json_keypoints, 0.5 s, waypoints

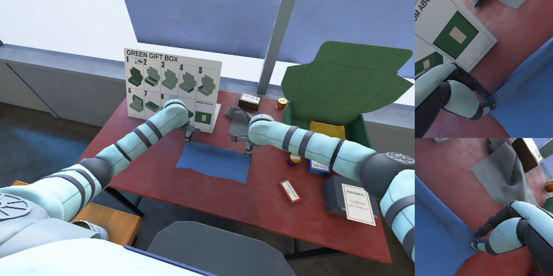R 488 -31 836, -33 0 -95, 95 1 -33, 0, tips 14 31 105, 16 43 105, 6 38 53. L 487 216 835, -32 0 -95, -95 0 32, 0, tips 13 -33 103, 14 -47 104, 6 -38 53. Base. Head 15 52. Camera 85 20 1465, 56 16 -81, 26 -97 -1
{"right": {"points": [527.0, -30.8, 949.8, 478.5, -31.4, 839.6, 497.4, -31.3, 833.1], "thumb": [13.7, 31.3, 105.2], "index": [16.1, 43.3, 105.5], "middle": [5.6, 37.5, 53.0]}, "left": {"points": [525.5, 216.5, 949.0, 477.2, 215.9, 838.7, 496.1, 215.9, 832.2], "thumb": [13.3, -33.3, 102.7], "index": [13.8, -46.5, 103.5], "middle": [5.5, -37.8, 53.0]}, "base": [0.0, 0.0, 0.000], "head": [0.262, 0.909]}

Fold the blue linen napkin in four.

{"right": {"points": [552.6, -30.9, 932.0, 498.4, -31.3, 824.5, 516.9, -31.2, 817.0], "thumb": [13.2, 40.3, 102.7], "index": [15.6, 33.8, 102.0], "middle": [5.5, 37.5, 52.9]}, "left": {"points": [550.6, 216.5, 931.3, 497.1, 215.6, 823.4, 515.7, 215.6, 816.1], "thumb": [13.2, -35.5, 102.1], "index": [13.6, -44.6, 102.9], "middle": [5.5, -37.5, 53.4]}, "head": [0.262, 0.908]}
